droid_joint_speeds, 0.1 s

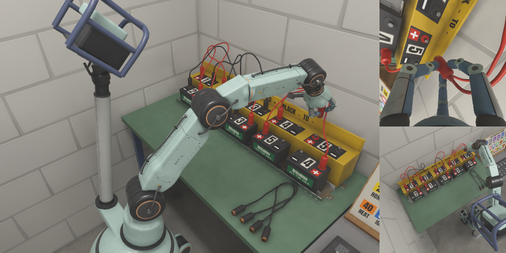R joints 19 24 54 17 58 -23, 679 -162 288, 57 2 -82, 82 1 57, 20, tips 0 -17 144, 17 9 145, -16 9 145. Torso joints 126. Base. Camera -265 -626 949, 45 65 -61, 80 -60 -5

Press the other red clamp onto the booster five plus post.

[-0.05, 0.12, 0.36, 0.07, -0.47, -0.13, 0.96, 0.000, 0.012, -0.007, 0.005, -0.015, 0.005, -0.003, -0.011, -0.006, 0.000, 0.000, 0.000, 0.00]
